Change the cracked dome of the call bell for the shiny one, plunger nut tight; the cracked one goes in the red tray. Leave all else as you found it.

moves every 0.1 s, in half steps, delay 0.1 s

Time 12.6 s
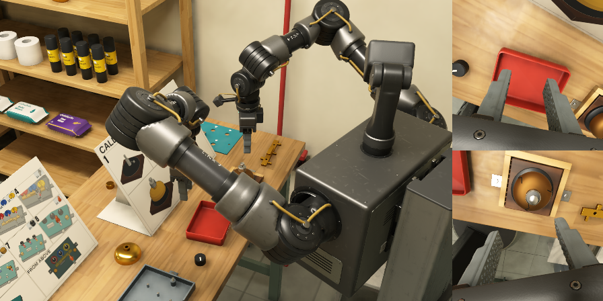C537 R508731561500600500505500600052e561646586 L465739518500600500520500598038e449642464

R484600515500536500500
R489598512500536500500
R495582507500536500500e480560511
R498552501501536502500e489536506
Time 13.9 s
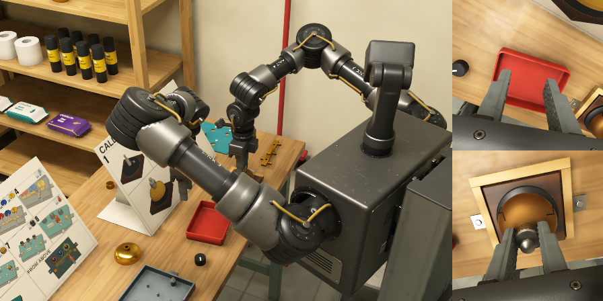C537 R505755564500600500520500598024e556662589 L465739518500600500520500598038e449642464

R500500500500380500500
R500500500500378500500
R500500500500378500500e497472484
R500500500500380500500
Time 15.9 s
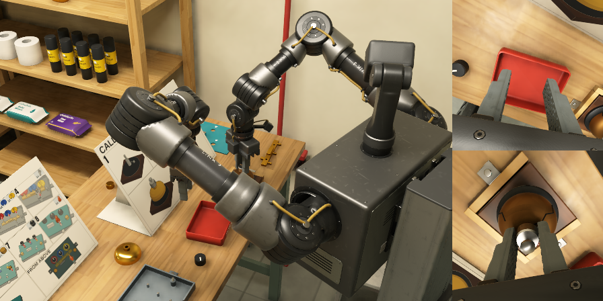C537 R505755564500600500566500425024e554649581 L465739518500600500520500598038e449642464

R500500500500378500500
R500500500500380500500e501502502
R500500500500382500500
R500500500500400500500e500496497
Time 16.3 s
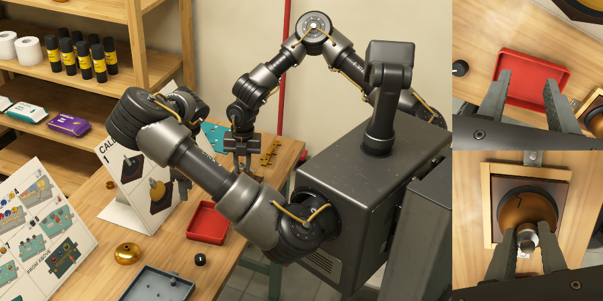C537 R505755564500600500600500508024e554649581 L465739518500600500520500598038e449642464

R500500500500424500510
R500500500500456500507
hold
hold
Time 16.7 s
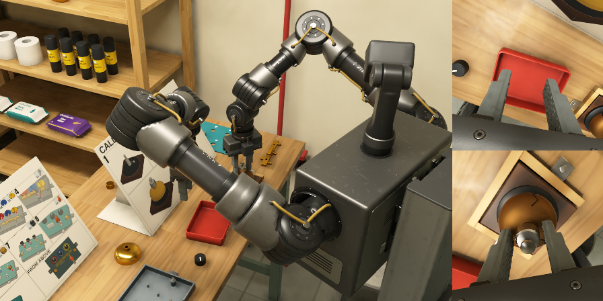C537 R505755564500600500590500543031e554648580 L465739518500600500520500598038e449642464

R500500500500508500500
R500500500500544500500
R500500500500586500500
R500500500498612501500
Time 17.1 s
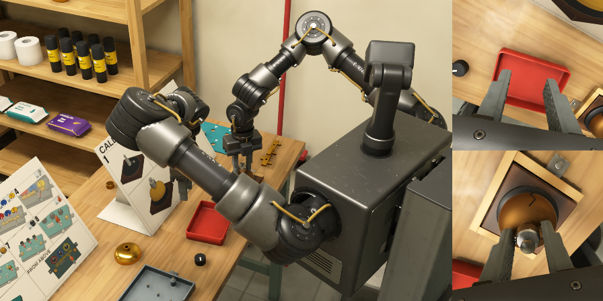C537 R505755564500600500599500516031e554650582 L465739518500600500520500598038e449642464

R500500500500618500500
R500500500500618500500
R502500499500618500500e503518513
R500500500500618500500
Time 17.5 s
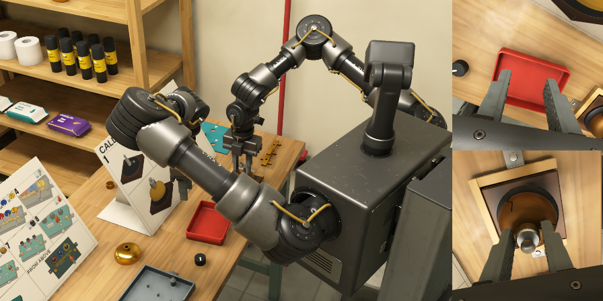C537 R505755564500600500579500439031e555655585 L465739518500600500520500598038e449642464

R500500500500618500500
R500500500500618500500
R500500500500618500500
R500500500500616500500
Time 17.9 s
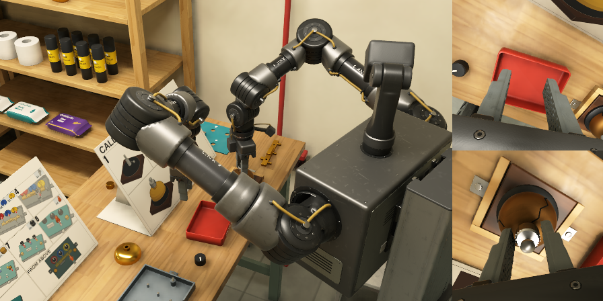C537 R505755564500600500511500401031e556659588 L465739519500600500520500598038e449642464

R500500500502618499500e502516509
R502500499502618499500
R500500500500618500500
R500500500500618500500e501508504
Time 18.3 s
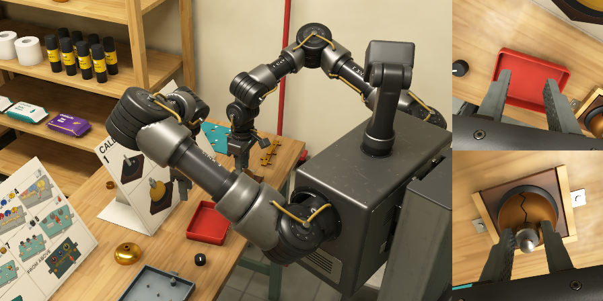C537 R505755564500600500443500418031e556662589 L465739518500600500520500598038e449642464

R500500500500616500500e500498500
R502500499500618500500e499498498
R502500499500618500500e502494499
R500500500500618500500
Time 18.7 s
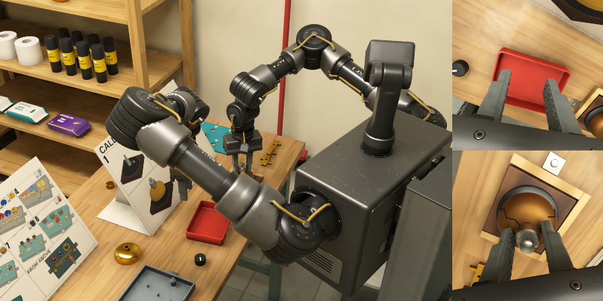C537 R505755564500600500400500495031e556663590 L465739518500600500520500598038e449642464

R500498500500616500500e499500498
R500500500500618500500e499498498
R500500500500618500500
R500500500500618500500e500498500
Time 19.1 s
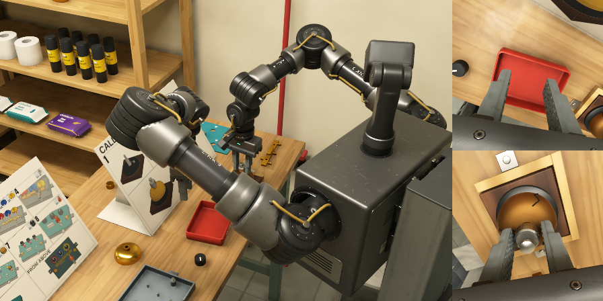C537 R505755564500600500427500569031e556664590 L465739518500600500520500598038e449642464

R500500500500610500500
R500500500500574500500e503494500
hold
hold
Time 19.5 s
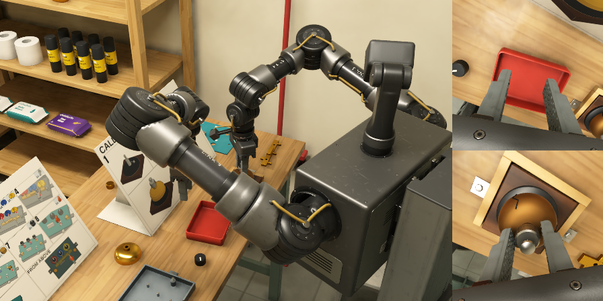C537 R505755564500600500472500596031e556663590 L465739518500600500520500598038e449642464

R502498499500500500469
hold
hold
hold
R500500500
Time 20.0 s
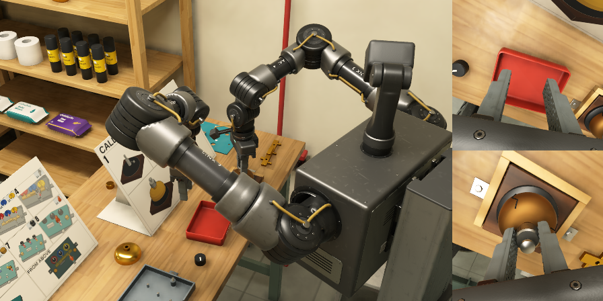C537 R505755564500600500472500596024e556663590 L465739518500600500520500598038e449642464

hold
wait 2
R500500500500454500500
R500500500500406500500
R500500500500380500500
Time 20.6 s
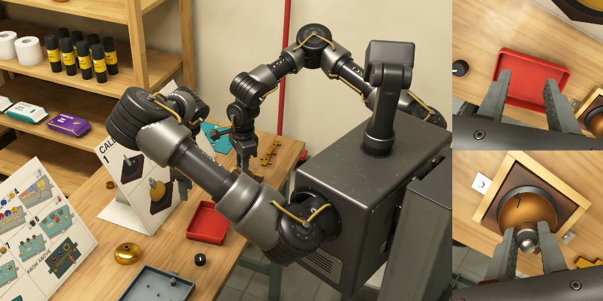C537 R505755564500600500445500584024e556662590 L465739518500600500520500598038e449642464

R500500500500380500500e497474487
R500500500500380500500
R500500500500378500500
R500500500500378500500
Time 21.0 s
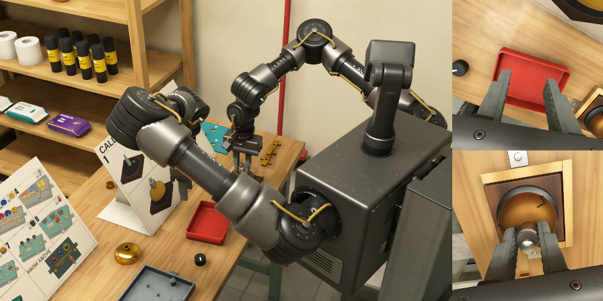C537 R505755564500600500401500516024e555657587 L465739518500600500520500598038e449642464

R500500500500380500500e496474483
R500500500500380500500
R500500500502378499500 L500500500
R500500500500378500500
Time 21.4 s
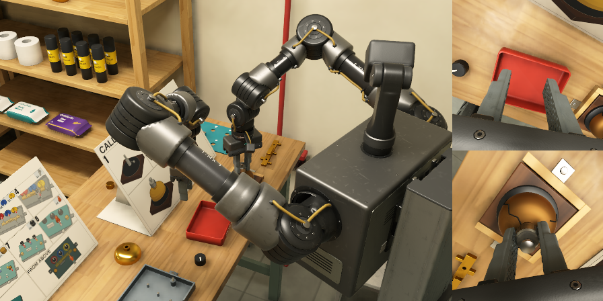C537 R505755564500600500422500437024e555653584 L465739518500600500520500598038e449642464

R500500500500380500500e495474478
R500500500501378502500e496482485
R500500500501380502500e499490493
R500500500500380500500e501502502
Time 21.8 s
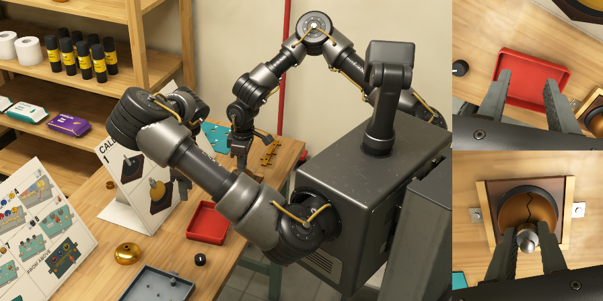C537 R505755564500600500494500400024e554649581 L465739518500600500520500598038e449642464

R500500500500378500500e500502500
R500500500500378500500
R500500500500378500500e500498500
R500500500500378500500
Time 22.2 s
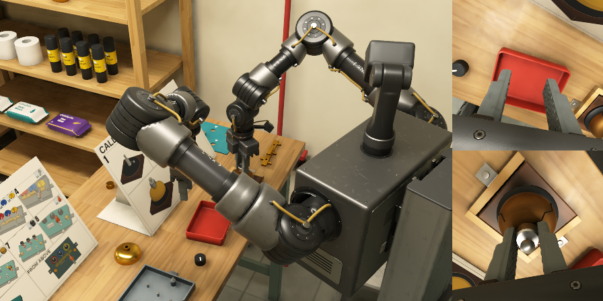C537 R505755564500600500570500429024e554649581 L465739518500600500520500598038e449642464

R500500500500380500500e501504504
R500500500500380500500
R500500500500382500500e502506506
R500500500500394500500
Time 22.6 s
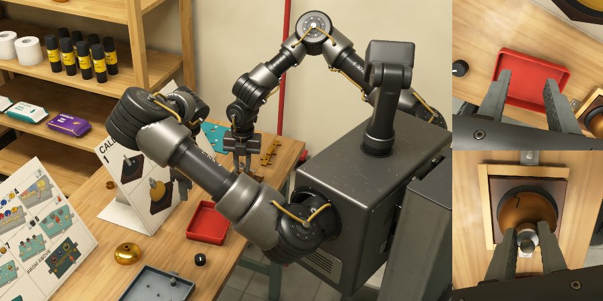C537 R505755564500600500600500503024e554649581 L465739518500600500520500598038e449642464

R500500500500414500510
R500500500500448500507
hold
hold
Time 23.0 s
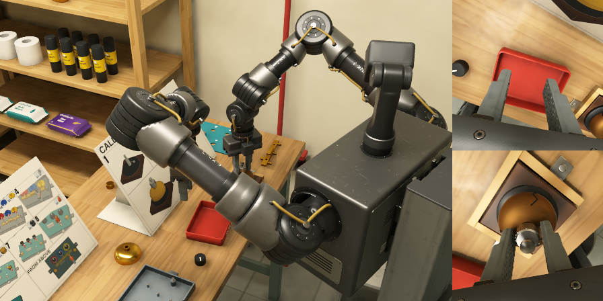C537 R505755564500600500590500543034e554648580 L465739518500600500520500598038e449642464

R501500502500506500500
R500498500500544500500
R500500500500586500500
R500500500500612500500
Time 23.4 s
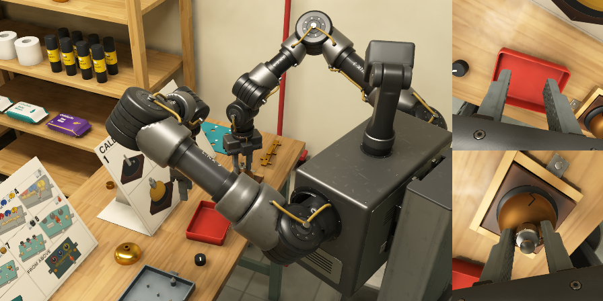C537 R505755564500600500599500516031e554650582 L465739518500600500520500598038e449642464

R500500500501618502500
R500500500501618502500
R502500499500616500500
R500500500500616500500e503518513
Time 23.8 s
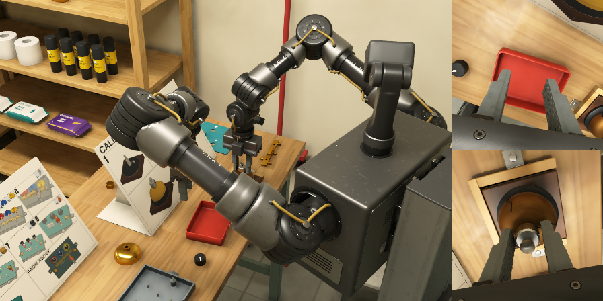C537 R505755564500600500585500448031e555654585 L465739519500600500520500598038e449642464

R500500500500620500500
R500500500500618500500
R500500500500616500500
R500500500500618500500
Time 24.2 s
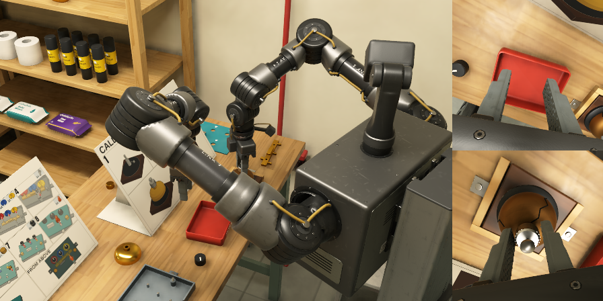C537 R505755564500600500511500401031e555659588 L465739518500600500520500598038e449642464

R500500500500618500500
R500500500500618500500e501518507
R500500500500618500500
R500500500500616500500e500500500
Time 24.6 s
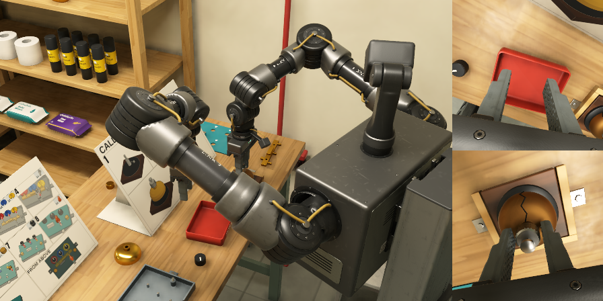C537 R505755564500600500443500418031e556663590 L465739519500600500520500598038e449642464

R502500499500616500500
R502500499500618500500e500492497
R500500500500618500500e500492497
R500500500500616500500
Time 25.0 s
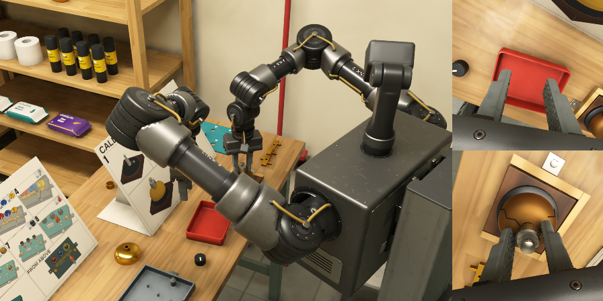C537 R505755564499600500400499495031e556663590 L465739518500600500520500598038e449642464

R500498500499618498500e499500498
R501500502499618498500e499500498
R500500500500618500500e500500500
R500500497500618500500e499498498
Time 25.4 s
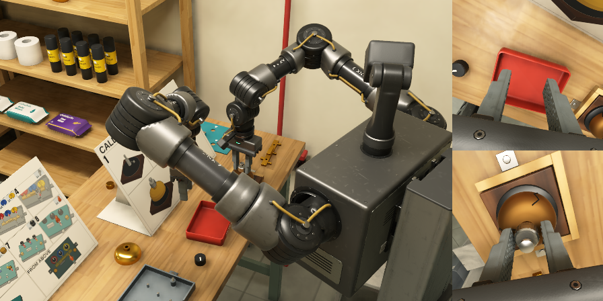C537 R505755564500600500427500569031e556663590 L465739518500600500520500598038e449642464

R500500500500610500500
R501498502500572500500
R500500500
R500500500500506500500
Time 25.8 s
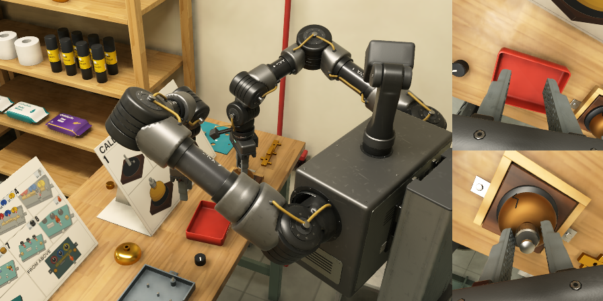C537 R505755564500600500472500596031e556664591 L465739518500600500520500598038e449642464

R500500500500500500469
hold
hold
hold
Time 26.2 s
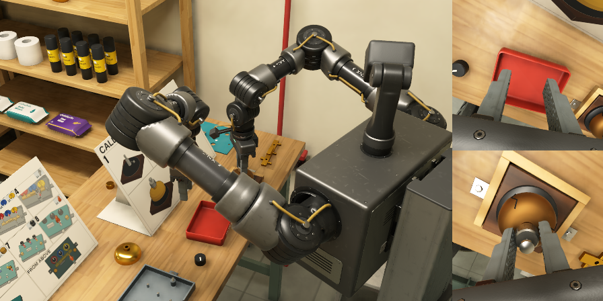C537 R505755564500600500472500596024e556664590 L465739518500600500520500598038e449642464

hold
hold
R500500500500454500500
R500500500500408500500e497480490
R500500500500382500500
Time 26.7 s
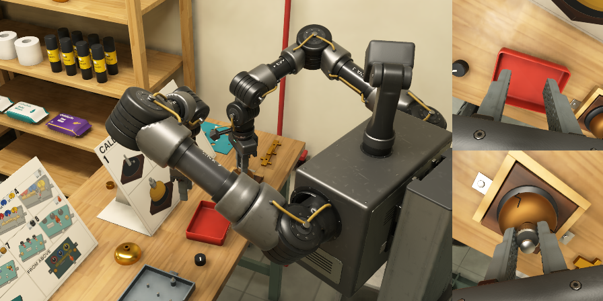C537 R505755564500600500454500589023e556664590 L465739518500600500520500598038e449642464

R500500500500380500500
R500500500500380500500e496476485
R500500500500378500500
R500500500500378500500
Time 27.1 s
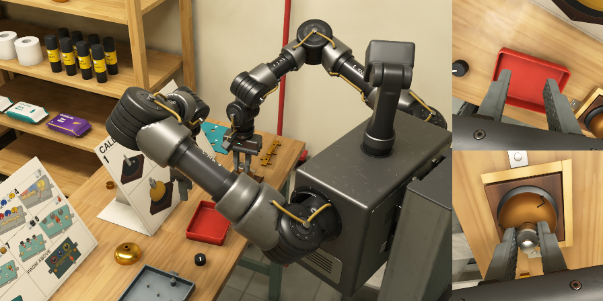C537 R505755564500600500401500516023e555658587 L465739518500600500520500598038e449642464

R500500500500378500500e497474484
R500500500500380500500
R500500500500380500500
R500500500500378500500
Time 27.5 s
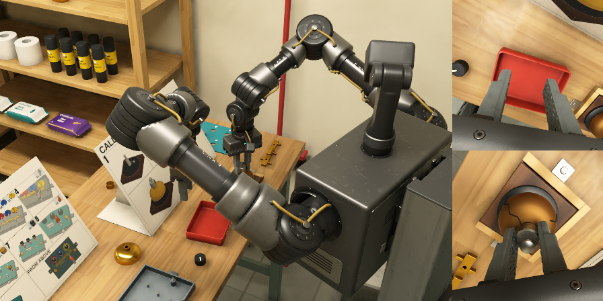C537 R505755564500600500422500438023e555653584 L465739518500600500520500598038e449642464

R500500500500378500500e496474480
R500500500500380500500
R500500500500380500500e499490493
R500500500500378500500
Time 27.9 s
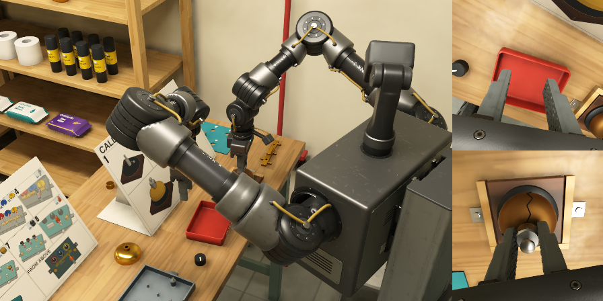C537 R505755564500600500494500400023e554649581 L465739518500600500520500598038e449642464

R500500500500380500500e501502504
R500500500500378500500
R500500500500378500500e502506506
R500500500500378500500
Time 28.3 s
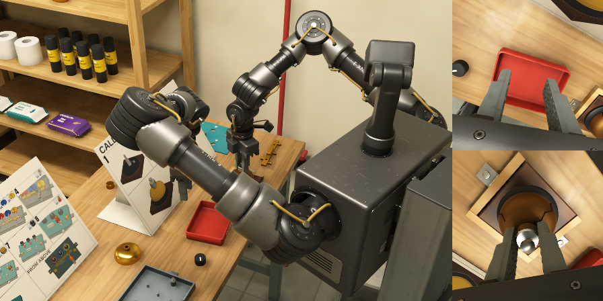C537 R505755564500600500570500429023e554649581 L465739518500600500520500598038e449642464

R500500500500380500500e501506504
R500500500500378500500
R500500500500382500500
R500500500500394500500
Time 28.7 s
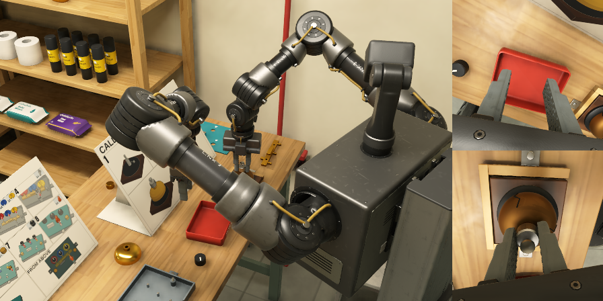C537 R505754564500600500600500503023e554648580 L465739519500600500520500598038e449642464

R500500500500414500510
R500500500500448500508
hold
R500500500500496500500
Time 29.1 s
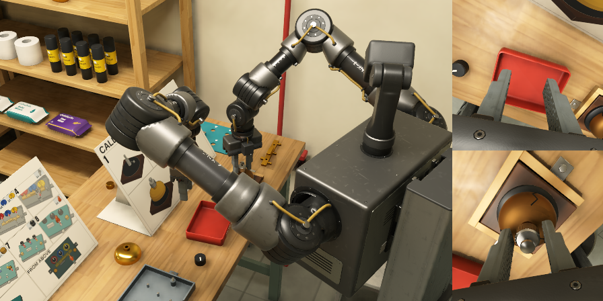C537 R505755564500600500590500543031e553646579 L465739518500600500520500598038e449642464

R500500500500508500500
R500500500500546500500
R500500500500586500500
R500500500500612500500
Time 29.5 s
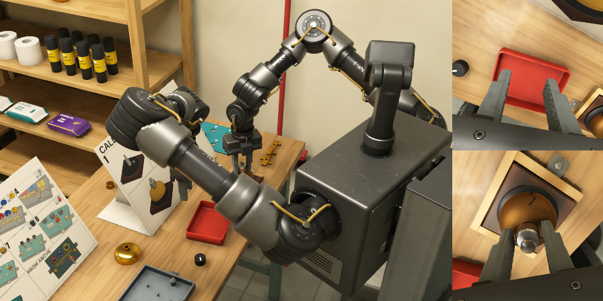C537 R505755564500600500599500516031e554648580 L465739518500600500520500598038e449642464

R501500502500618500500e505520519
R501500502500618500500
R500500500500618500500
R500500497500618500500
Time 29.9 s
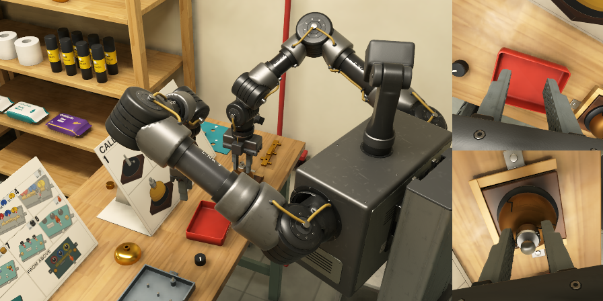C537 R505755564500600500585500447031e554651583 L465739518500600500520500598038e449642464

R502500499500618500500e503520513
R500500500500616500500
R500500500500618500500
R500500500500618500500
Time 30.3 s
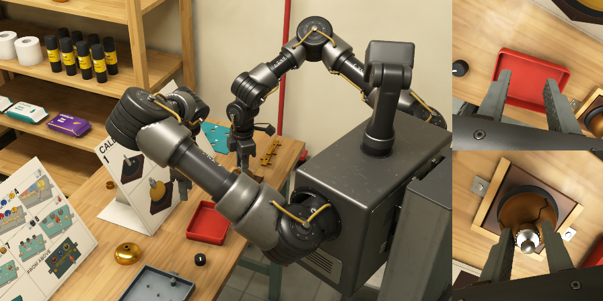C537 R505755564500600500521500402031e555656586 L465739518500600500520500598038e449642464

R500500500500618500500
R500500500500618500500e499520508
R500500500500616500500
R500500500502618499500
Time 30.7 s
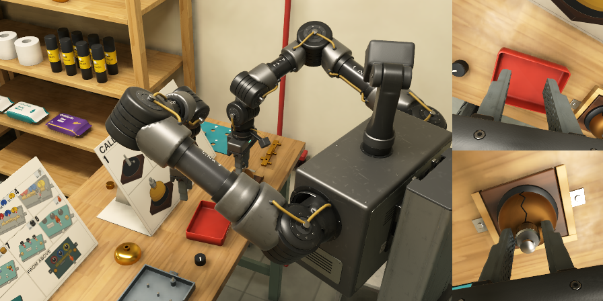C537 R505755564500600500443500418031e556661589 L465739519500600500520500598038e449642464

R502500499500618500500e499516506
R502500499500616500500e499498498
R500498500500616500500
R500498500500618500500e499500498
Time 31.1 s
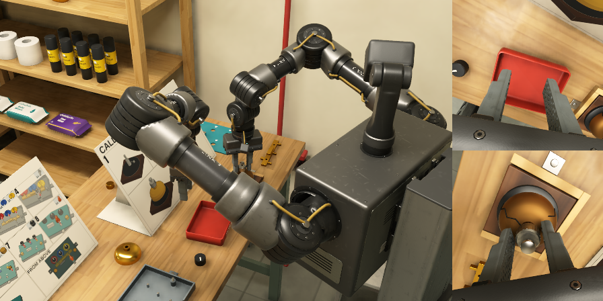C537 R505755564500600500401500484031e556663590 L465739519500600500520500598038e449642464

R500500500500618500500e497500497
R500500500500618500500
R500500500500618500500e497498497
R500500500500618500500e499498498
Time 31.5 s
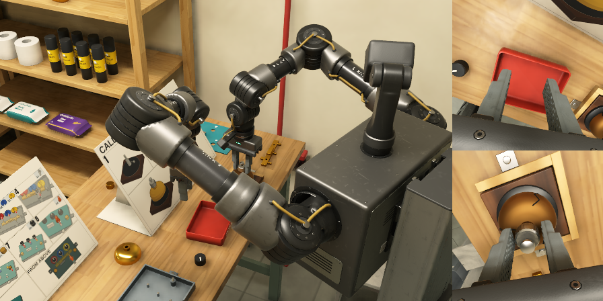C537 R505755564500600500428500569031e556664590 L465739518500600500520500598038e449642464

R502500499500610500500
R502500499500572500500
hold
hold
